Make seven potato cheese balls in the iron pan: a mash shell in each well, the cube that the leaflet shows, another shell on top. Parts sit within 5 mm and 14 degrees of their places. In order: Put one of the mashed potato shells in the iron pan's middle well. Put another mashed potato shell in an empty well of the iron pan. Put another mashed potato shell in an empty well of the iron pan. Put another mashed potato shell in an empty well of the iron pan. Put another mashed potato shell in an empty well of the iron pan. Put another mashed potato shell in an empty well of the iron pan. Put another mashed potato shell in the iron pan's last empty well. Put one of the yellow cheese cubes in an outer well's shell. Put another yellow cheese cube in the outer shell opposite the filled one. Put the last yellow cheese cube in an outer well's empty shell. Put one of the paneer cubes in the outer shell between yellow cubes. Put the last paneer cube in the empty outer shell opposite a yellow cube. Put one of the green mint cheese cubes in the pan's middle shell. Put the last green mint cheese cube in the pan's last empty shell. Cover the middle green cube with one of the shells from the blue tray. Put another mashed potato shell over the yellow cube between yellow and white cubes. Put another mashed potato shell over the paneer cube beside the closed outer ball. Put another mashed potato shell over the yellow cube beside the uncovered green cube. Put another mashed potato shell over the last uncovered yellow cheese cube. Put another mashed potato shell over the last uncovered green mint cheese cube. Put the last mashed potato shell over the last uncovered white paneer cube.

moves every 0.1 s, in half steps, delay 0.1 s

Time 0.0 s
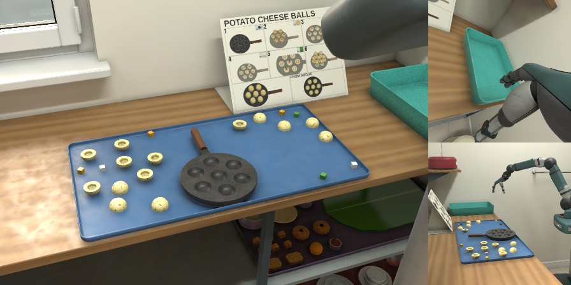C535 R657638499499600500545500589096t515488623i521606624m504606625e609575393

hold
B501500503
B502500511
B505500522
R498500501 B508500534
B510500544
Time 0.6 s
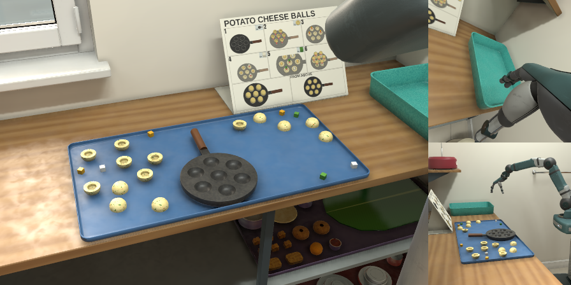C535 R651638503499600500541500591096t515488623i521606624m504606625e608575394

R498500501 B512501554
B514501562
R497500500 B516501569
B517501573
B518501578
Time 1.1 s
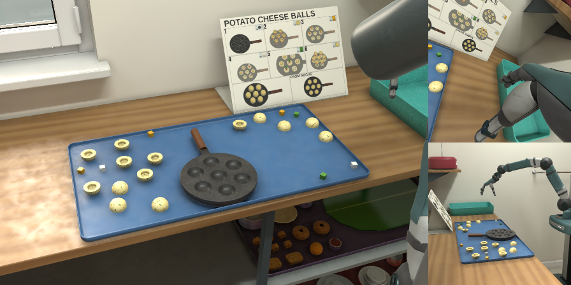C535 R612638519499600500520500598096t515488623i521606624m504606625e595575402

B518501580
B519501581
B519501581
B518501579
B517501575
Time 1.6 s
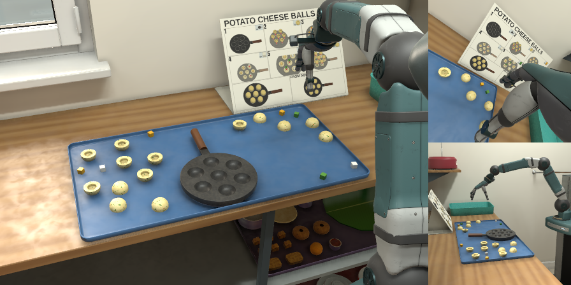C535 R558638526499600500491500600096t515488623i521606624m504606625e576575409

B516501569
B514501562
B512501553
B510501544
R500500500 B508501533
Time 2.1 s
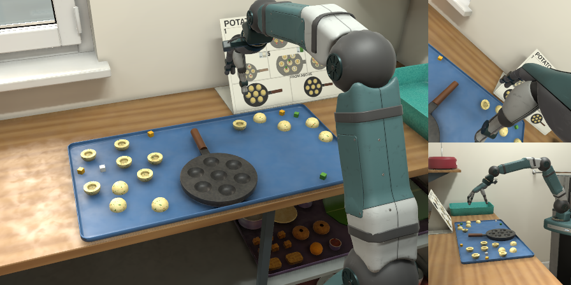C535 R515638520499600500468500595096t515488623i521606624m504606625e558575411

R501500502 B505501522
B502500510
R503500500
hold
hold
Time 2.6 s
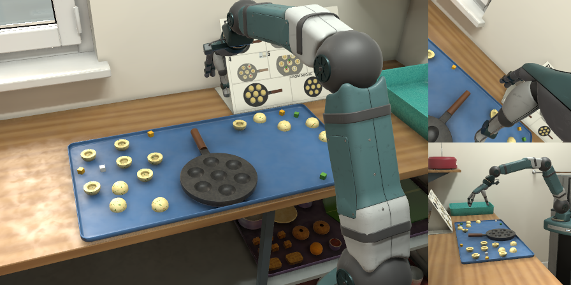C535 R506638517499600500463500593096t515488623i521606624m504606625e553575410

hold
hold
hold
Ri501500500m501500500
Ri502500500m502500500
Ri502500500
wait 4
R487510490500496500500t500508501i500489501m500492500
R469520479500494500500t500511501i500485501m500488500
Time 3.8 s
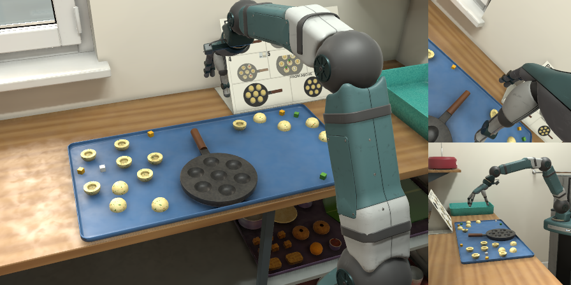C535 R506638517499600500463500593096t515488623i523605624m506606625e553575410

R452532467500490500500t500514501i501487500m500488500
R441540460500486500500t500512500i501489500m500488500
R433548454500484500500t500512500i500488500m500488500
R431552451500484500500t500511500i500495500m501488500
R431556451500484500500t500505500i500495500m501495500
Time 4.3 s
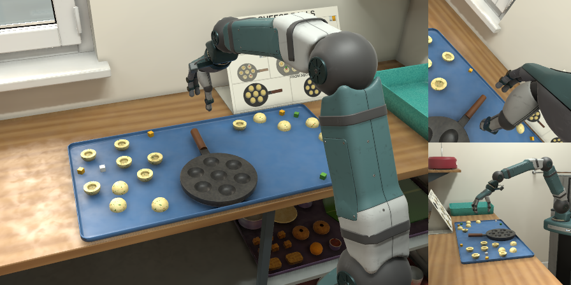C535 R494647509500600500454500589064t515507624i524584625m506588625e550575408

R432562452500486500500t500504500m500496500
R435568455500486500500t500501500i500498500
R439572457500486500500t500509499i499495499m500494499
R440572459500488500500t500503500i500498500m500498500
R439568457500488500500t500499500i500501500m500501500
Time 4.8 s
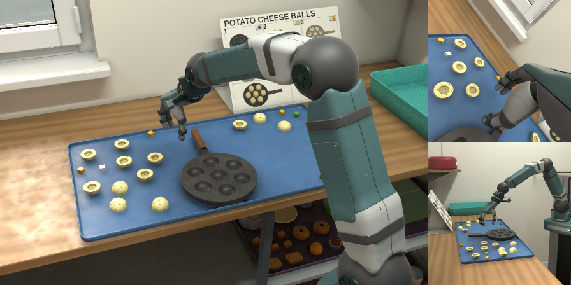C535 R477664497500600500442500582049t515515624i524578625m506579625e543577409

R433552454500486500500t500497500m500502500
R433534454501486502500t500498500m500501500
R448526462501488502500
R468528474
R484518487
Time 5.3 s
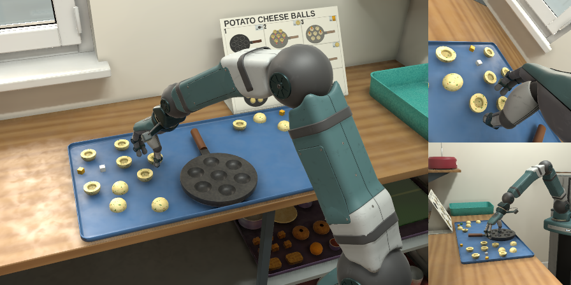C535 R461677486500600500433500574050t515515624i524579625m506579625e535581410

R493506495500500500500
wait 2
R500500500500500500500
hold
R500510500
R498528501
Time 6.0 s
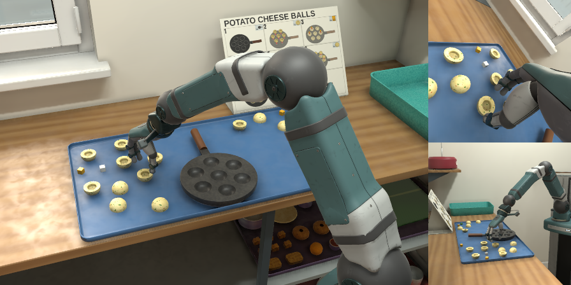C535 R459679485500600500432500573050t515515624i524579625m506579625e534582411

R497538503
R497536503
R500526500
hold
hold
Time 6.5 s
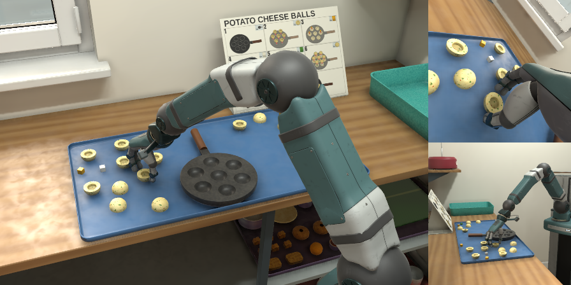C535 R459687485500600500432500573050t515515624i524579625m506579625e531585413

hold
Rt500512500i500488500m500488500
hold
Rt500501500i500499500m500499500
Rt500504499i500501499m500500499
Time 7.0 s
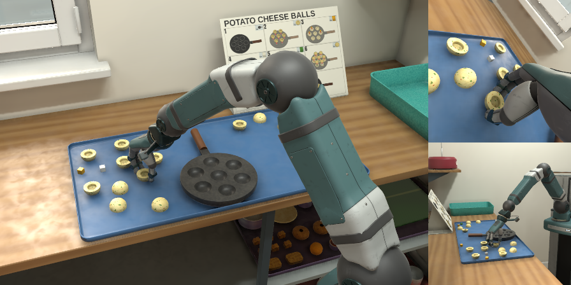C535 R459687485500600500432500573035t515521625i524571626m506571626e531585413

Rt501506499i499500500
Rt501507499i500497500m500497499
R500490500t500505499m500497499
R500474500t500505499i500496499m500496499
R500462500
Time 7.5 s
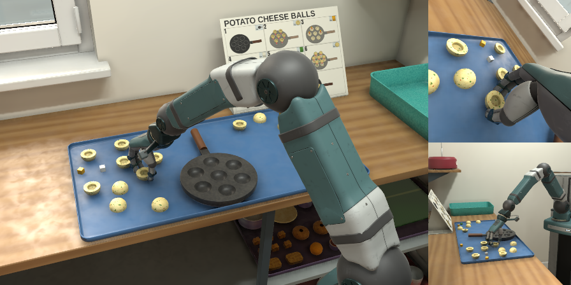C535 R459686485500600500432500573035t515523624i524573626m507573625e531585413

R500458500
R500468500t500506499
hold
R500496500
hold
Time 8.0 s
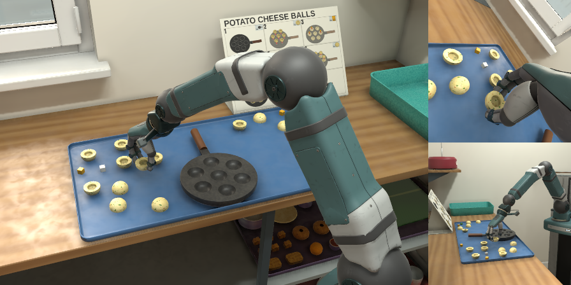C535 R459679485500600500432500573035t515522624i524572625m507572625e534582411

hold
R510484500
R524470498500502500500
R554472497500508500500
R580484493500512500500
R596490494500514500500
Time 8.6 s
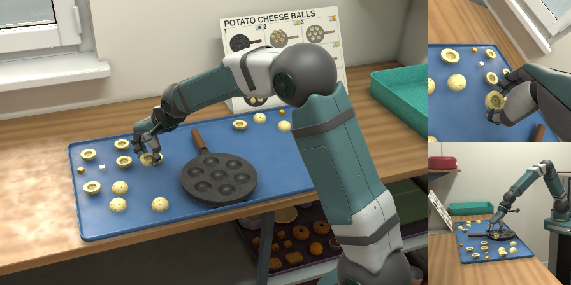C535 R465674485500600500434500575035t515522624i524572625m507572625e538579408

R603490493499514498500
R606498493499516498500
R607506495499516498500
R603508496499518498500
R596510496499516498500
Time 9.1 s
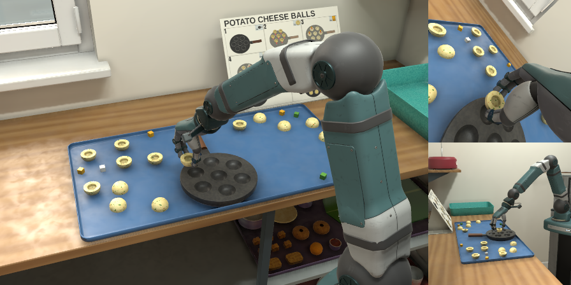C535 R491673482499600500445499583035t515522624i524572625m507572625e551571400

R574516499499512498500
R551520499499508498500
R527514501500504500500
R511504501500502500500
hold
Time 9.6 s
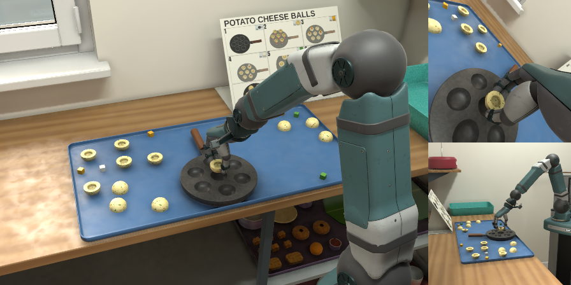C535 R507677481500600500454500589035t515522624i524572625m507572625e556569396

hold
R501516502
R498532501
R498534501
R500524500
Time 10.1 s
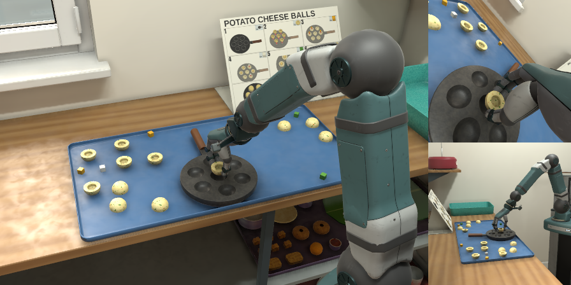C535 R507680482500600500454500589035t515522624i524572625m507572625e555570398

R502512499
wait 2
Rt500503500i500499500m500499500
Rt501500500i500500501m500499500
Rt500498500i500502500m500502500
Rt500497500i500503500m500503500
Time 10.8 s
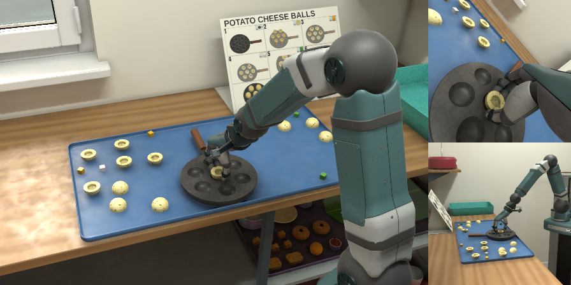C535 R507683482500600500454500589036t515522624i524572625m507573625e554571400

Rm500503500
Rt500498500
Rt500497500i500502500
Ri500503500m500501500
R498492501
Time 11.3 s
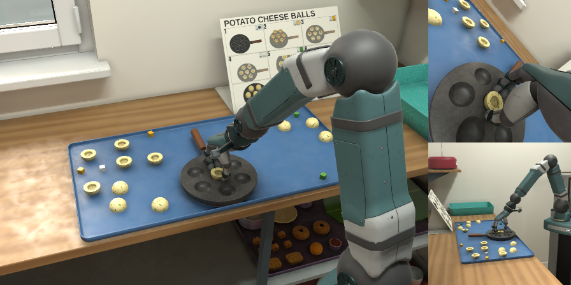C535 R507683482500600500454500589040t515520624i524574625m507575625e554571400

R496470501500498500500t500498500m500502500
R478460511500496500500m500501500
R446466526500492500500
R418478542500488500500
R405484548500488500500
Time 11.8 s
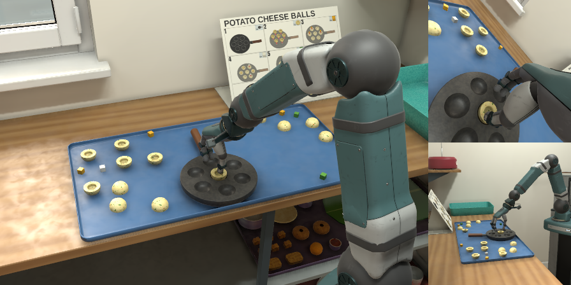C535 R502676484500600500451500587044t515518624i524576625m507577625e553571400

R402490547500488500500
R400500546501490502500
R402508545501490502500
R405510545501492502500
R420514538501492502500
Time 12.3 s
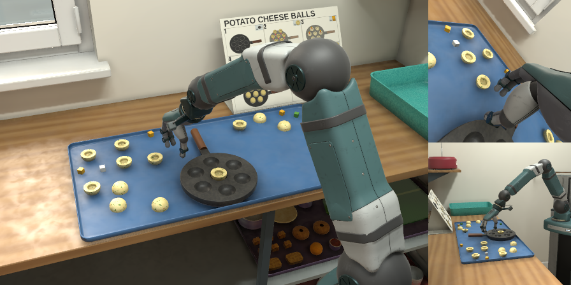C535 R477675497501600499442501582044t515517624i524577625m507577625e541580412

R442522524
R467520514
R487510506
hold
hold
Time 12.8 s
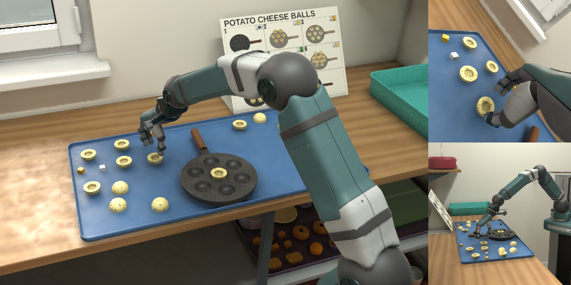C535 R464679503500600499439501580044t515517624i524577625m507577625e533588420

hold
hold
R500520500t500497500i500503500m500503500
R500538500
R500542500
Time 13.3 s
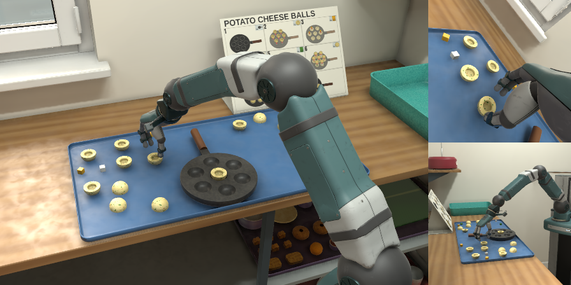C535 R464681503500600500439500580047t515516624i524578625m507578625e532588420

R500532500
R500518500
hold
hold
hold
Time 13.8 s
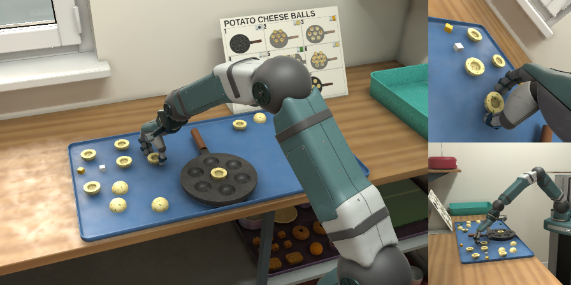C535 R464687503500600500439500580050t515515624i524579625m507580625e531591422

Rt500512500i500488500m500489500
hold
Rt500503500i500496500m500496500
Rt501503500
Rt501506499i499500499m500501499
Rm500499499
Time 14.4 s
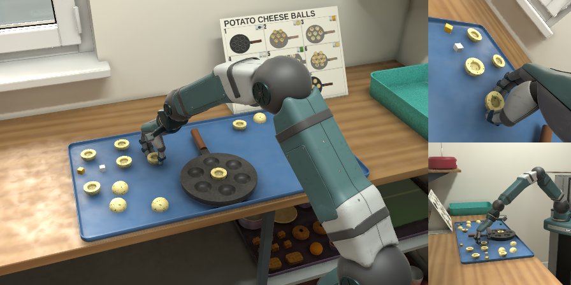C535 R464687503500600500439500580037t515521624i524573625m507573625e531591422

R500490500t500506499i499496499m500496499
R500474500
R500462500t500505499
R500458500t500504499m500498500
R500466500t500503500i500497500
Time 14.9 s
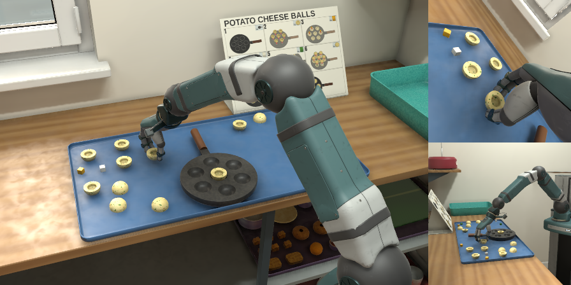C535 R464683503500600500439500580035t515523624i524573625m507572625e532589421

hold
R500496500i500498500
Rm500499500
hold
R505490496
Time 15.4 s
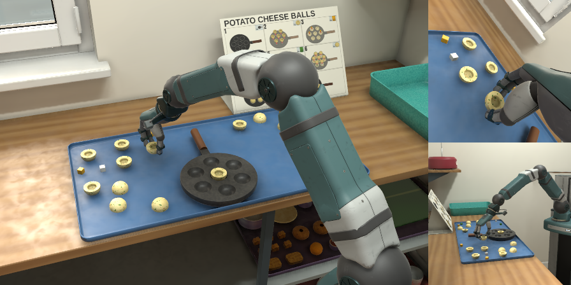C535 R464678503500600500439500580036t515522625i524572625m507572625e533588419

R510476490
R525470474
R547480453
R564486437500502500500
R572488430
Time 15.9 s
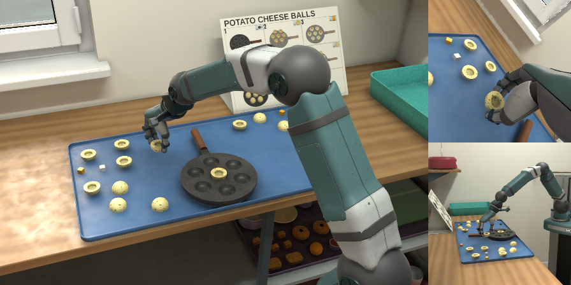C535 R469674498500600500440500580036t515522625i524572625m507572625e537582414

R574494429499504498500t500506499i500496500m500497500
R574504429t500507498m500497499
R574510429499504498500m500496499
R574512429499504498500t501507499i499496499
R561522442499504498500
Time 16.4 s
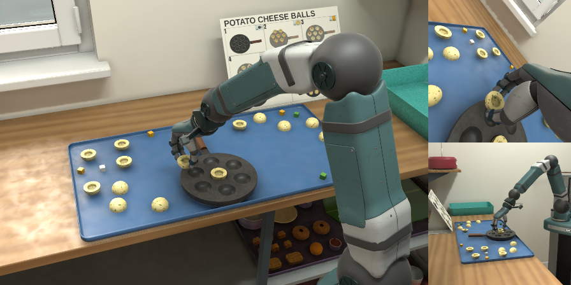C535 R488673479499600501442499581035t515523624i525572626m507572625e550571398

R538538464i499496499
R517544486
R506534498
R502520499
R500512500
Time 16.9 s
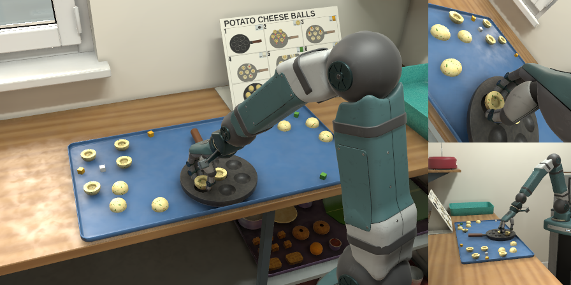C535 R497682470500600500443500582035t515522624i524572625m507571625e553569395

R500508500
hold
hold
Rt500504500i500498500m500498500
Rt501500500i500500501m500499500
Rt500498500i500502500m500502500
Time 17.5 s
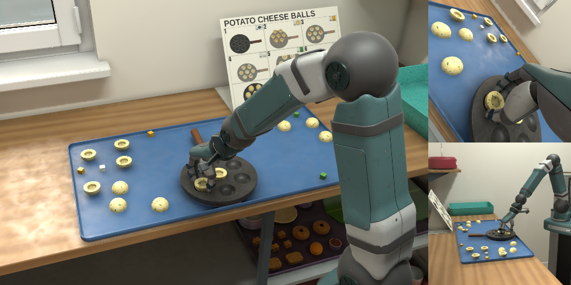C535 R497683470500600500443500582035t515522625i524572626m507572625e553570396

Rt500496500i500505500m500504500
Rt500496500m500505500
Rm500503500
Rt500496500m500502500
Rt500496500i500502500
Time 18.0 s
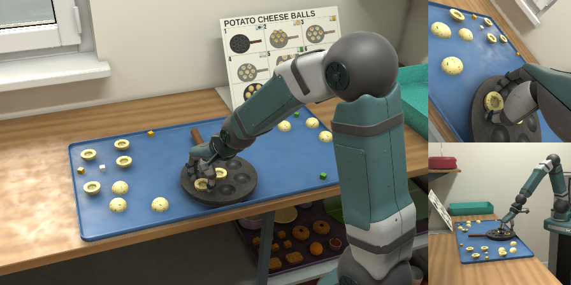C535 R497683470500600500443500582041t515520624i524575626m507576625e553570396

R500492500
R497472503t500496500i500503500m500501500
R477460513500498500500t500499500i500501500
R445464530500494500500t500501500i500499500m500499500
R418478545500492500500m500499500
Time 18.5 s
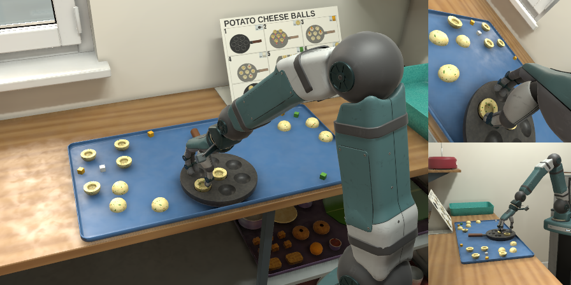C535 R494677472500600500442500582047t515516624i524578626m507577625e554569394

R406486549500490500500
R403488549500490500500
R401492550500492500500
R400500552501492502500
R400508552501492502500
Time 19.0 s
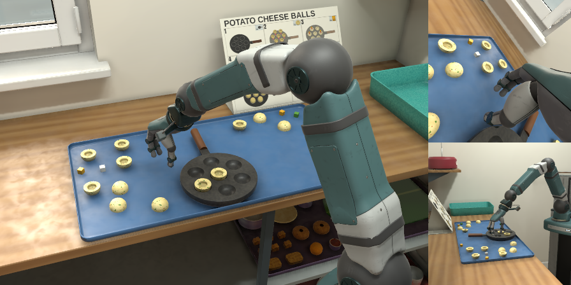C535 R469674486501600499436501577044t515517624i524576626m507576625e541576406

R403510549501494502500
R405510548501494502500
R421514539
R443522529503496503500
R467520517
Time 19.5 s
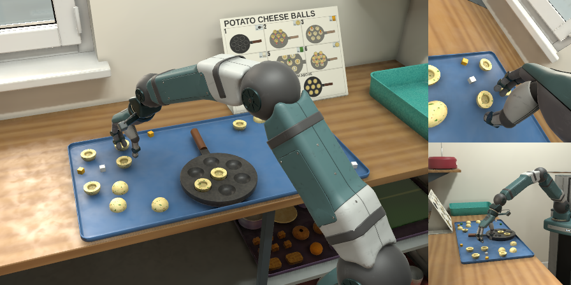C535 R446677498501600499432501573044t515517624i524576626m507576625e526591419

R487510506
hold
hold
R500500500500500500500
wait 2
R501518502t500497500i500503500m500503500
